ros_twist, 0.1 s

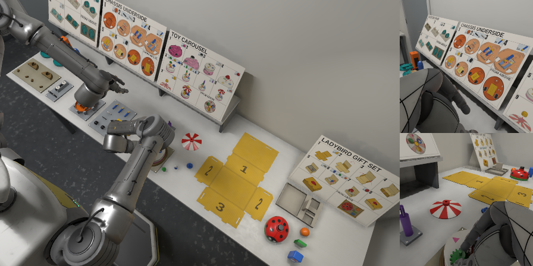R 532 24 868, 48 12 -87, 30 -96 3, 6, tips 16 34 134, 17 63 136, 7 48 71, -11 45 62. L 603 201 1142, 55 -26 -79, -43 -90 0, 16, tips 15 -28 134, 16 -73 136, 7 -47 80, -11 -44 71. Base. Camera 201 -449 2015, 41 24 -88, 57 -82 4

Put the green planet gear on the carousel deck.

right_twist: {linear: {x: -0.002, y: -0.003, z: 0.016}, angular: {x: 0.00, y: 0.00, z: 0.00}}
right_gripper: {position: 0.009}
right_thumb: {thumb_x: -0.006, thumb_y: -0.024, thumb_z: 0.000}
right_index: {index_x: -0.005, index_y: 0.027, index_z: 0.000}
right_middle: {middle_x: 0.000, middle_y: 0.000, middle_z: 0.000}
right_ring: {ring_x: 0.000, ring_y: 0.000, ring_z: 0.000}
left_twist: {linear: {x: 0.000, y: 0.000, z: 0.000}, angular: {x: 0.00, y: 0.00, z: 0.00}}
left_gripper: {position: 0.016}
left_thumb: {thumb_x: 0.000, thumb_y: 0.000, thumb_z: 0.000}
left_index: {index_x: 0.000, index_y: 0.000, index_z: 0.000}
left_middle: {middle_x: 0.000, middle_y: 0.000, middle_z: 0.000}
left_ring: {ring_x: 0.000, ring_y: 0.000, ring_z: 0.000}
cmd_vel: {linear: {x: 0.000, y: 0.000}, angular: {z: 0.00}}
